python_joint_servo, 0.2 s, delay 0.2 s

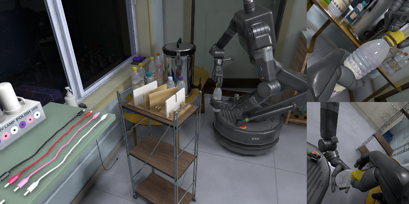R joints 46 23 -79 125 30 -69 4, 264 70 549, 0 0 -100, 11 99 0, 35, tips 15 22 124, 24 71 125, 7 72 126, -10 41 60, -22 40 55. L joints 2 24 -51 68 20 50 76, 276 34 415, 23 -97 -5, -97 -23 -2, 30, tips 17 -18 125, 24 -71 128, 4 -53 117, -13 -57 119, -28 -89 109. Torso joints 97. Base. Camera 534 1560 1278, 13 -85 -51, -99 -12 -6
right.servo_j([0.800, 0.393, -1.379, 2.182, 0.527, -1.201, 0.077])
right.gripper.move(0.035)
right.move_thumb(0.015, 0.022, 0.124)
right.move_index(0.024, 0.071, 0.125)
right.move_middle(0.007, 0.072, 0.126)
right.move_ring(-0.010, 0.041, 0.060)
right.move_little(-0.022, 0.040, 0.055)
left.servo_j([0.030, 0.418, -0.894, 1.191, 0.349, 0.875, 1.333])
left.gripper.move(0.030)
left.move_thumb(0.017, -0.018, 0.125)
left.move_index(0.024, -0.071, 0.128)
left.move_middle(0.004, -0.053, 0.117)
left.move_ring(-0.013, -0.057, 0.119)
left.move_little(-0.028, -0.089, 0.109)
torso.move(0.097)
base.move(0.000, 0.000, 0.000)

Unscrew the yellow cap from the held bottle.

right.servo_j([0.420, 0.227, -1.326, 2.224, -0.275, -1.542, 0.696])
right.gripper.move(0.036)
right.move_index(0.024, 0.071, 0.126)
right.move_middle(0.007, 0.071, 0.125)
right.move_ring(-0.010, 0.041, 0.065)
right.move_little(-0.021, 0.039, 0.059)
left.servo_j([-0.101, 0.250, -0.720, 1.168, 0.462, 0.936, 1.149])
left.gripper.move(0.014)
left.move_thumb(0.017, -0.026, 0.125)
left.move_index(0.024, -0.070, 0.128)
left.move_middle(0.004, -0.050, 0.115)
left.move_ring(-0.013, -0.056, 0.119)
left.move_little(-0.027, -0.089, 0.110)
